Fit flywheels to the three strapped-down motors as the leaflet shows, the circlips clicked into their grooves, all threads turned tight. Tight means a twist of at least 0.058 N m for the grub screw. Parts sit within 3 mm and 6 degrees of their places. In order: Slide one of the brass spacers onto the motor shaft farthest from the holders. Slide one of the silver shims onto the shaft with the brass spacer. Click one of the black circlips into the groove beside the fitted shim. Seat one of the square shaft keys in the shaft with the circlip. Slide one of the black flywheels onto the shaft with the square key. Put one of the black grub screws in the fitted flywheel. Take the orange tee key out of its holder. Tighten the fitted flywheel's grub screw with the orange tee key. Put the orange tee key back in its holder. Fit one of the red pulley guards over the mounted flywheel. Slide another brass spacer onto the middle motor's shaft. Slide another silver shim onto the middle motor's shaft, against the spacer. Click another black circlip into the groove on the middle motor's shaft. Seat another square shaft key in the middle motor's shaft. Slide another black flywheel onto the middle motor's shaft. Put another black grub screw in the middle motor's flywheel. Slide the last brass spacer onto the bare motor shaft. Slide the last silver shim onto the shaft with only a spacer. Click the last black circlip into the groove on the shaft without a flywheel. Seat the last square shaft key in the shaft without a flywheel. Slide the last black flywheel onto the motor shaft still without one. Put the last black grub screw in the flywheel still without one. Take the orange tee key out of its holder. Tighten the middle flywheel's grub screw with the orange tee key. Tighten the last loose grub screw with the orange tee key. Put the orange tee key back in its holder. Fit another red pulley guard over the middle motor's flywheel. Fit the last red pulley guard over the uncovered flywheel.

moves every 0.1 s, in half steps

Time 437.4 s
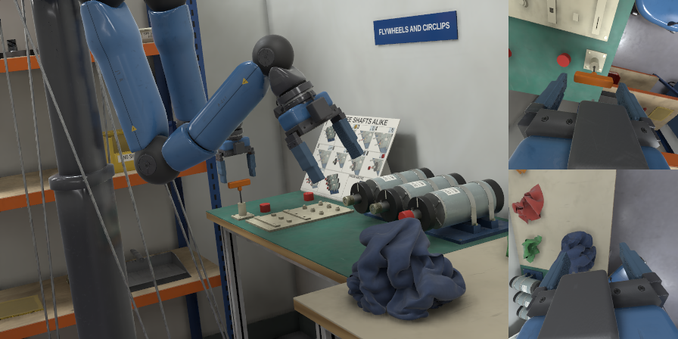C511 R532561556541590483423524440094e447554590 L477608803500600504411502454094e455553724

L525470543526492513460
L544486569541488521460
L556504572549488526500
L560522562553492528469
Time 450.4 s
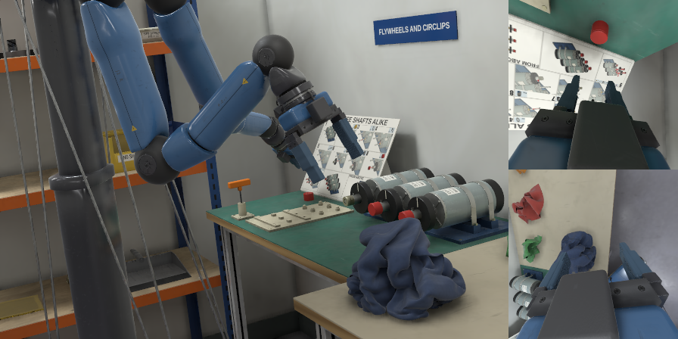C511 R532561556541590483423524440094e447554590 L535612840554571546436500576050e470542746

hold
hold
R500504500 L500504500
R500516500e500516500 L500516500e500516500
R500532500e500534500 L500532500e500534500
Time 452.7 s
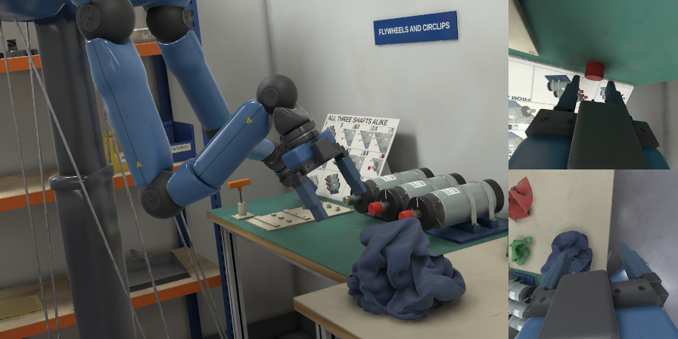C511 R532579556541590483423524440094e447571590 L535633839554571546436500577050e471559747

L502528500
L500520500
L498512500
hold
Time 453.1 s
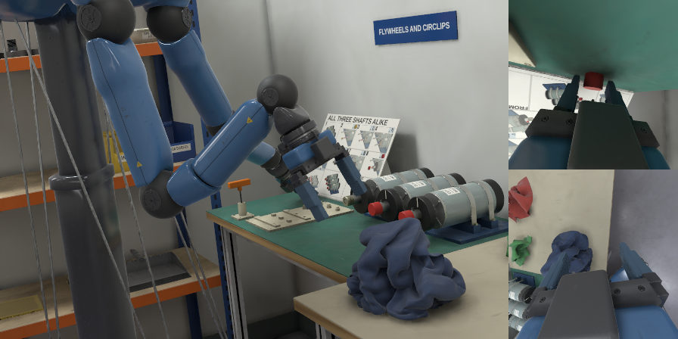C511 R532579556541590483423524440094e447571590 L535638839554571546436500577050e472556750

L498502500
L500500500
L500500500498500500460
L500500500498500500460
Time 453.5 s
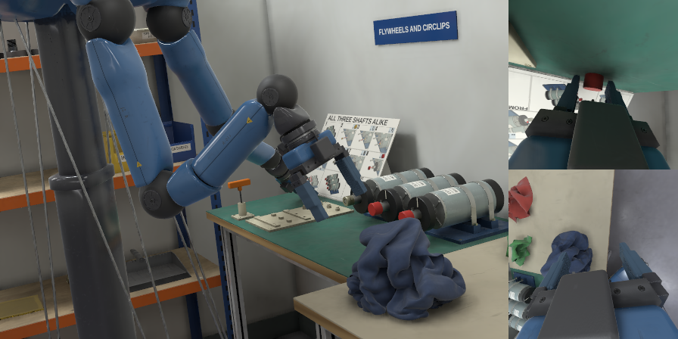C511 R532579556541590483423524440094e447571590 L535638839554571545436501577050e472556751

L500500500500500500460
L500498500
hold
L500500500500500500460
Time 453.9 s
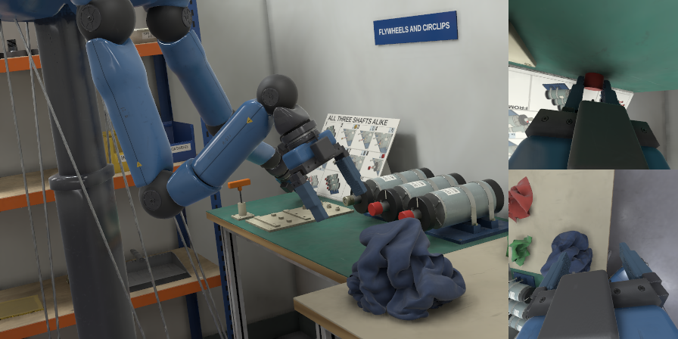C511 R532579556541590483423524440094e447571590 L535638839554571545436500577034e472556751

hold
L500500500
hold
hold
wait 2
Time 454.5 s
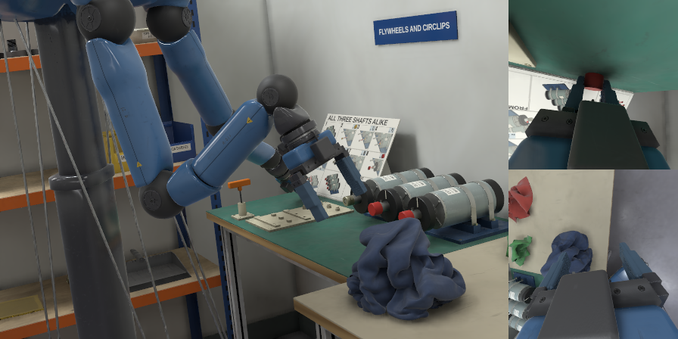C511 R532579556541590483423524440094e447571590 L535638839554571545436500577034e472556751

L502480498508504500500
L506460492518510503500
L515454463530524511500
L524456433543540521500
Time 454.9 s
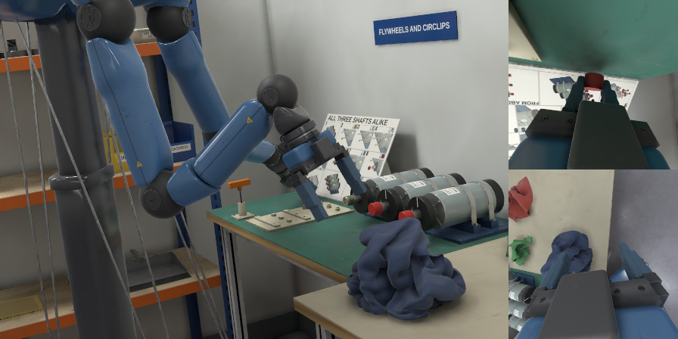C511 R532579556541590483423524440094e447571590 L537631836556567549444487582034e469562741

L527468411549550530500
L525480403549556536500
L519490405547556542500
L515496409546556544500
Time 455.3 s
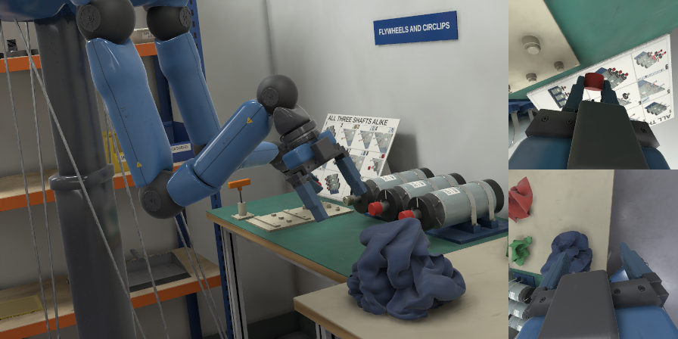C511 R532579556541590483423524440094e447571590 L542626816558564550488446583034e463570723

L511498414544556545500
L509496416544556545500
L505496416546556545500
L503498418544554545500
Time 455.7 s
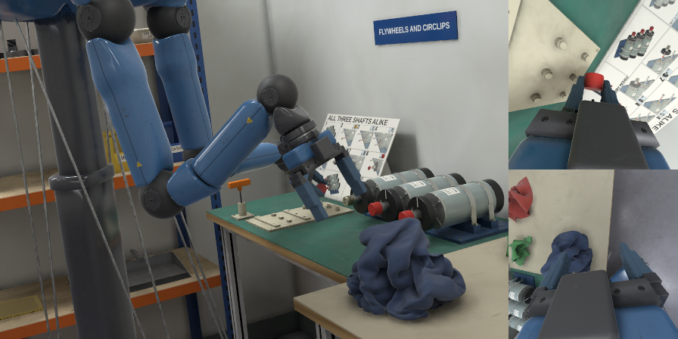C511 R532579556541590483423524440094e447571590 L544625797556567548542427553034e456572711

L503498420544554545500
L501498422544556545500
L499500422544556545500
L497500422542556545500
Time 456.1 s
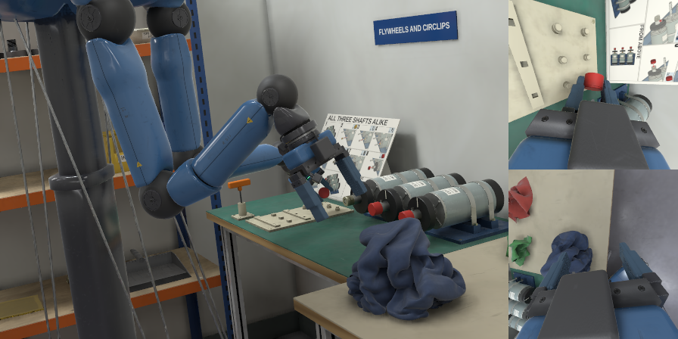C511 R532579556541590483423524440094e447571590 L544625779553570549579439503034e449573704

L497498420542558545500
L497496418543558543500
L497496416543558541500
L497498414541560539500
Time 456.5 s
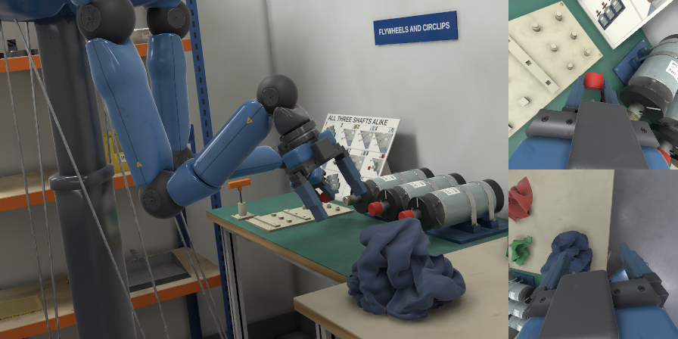C511 R532579556541590483423524440094e447571590 L543624760551570550583476450034e440573700

L497498412541560537500
L499498410539560535500
L505498418533552527500
L512498434527542519500
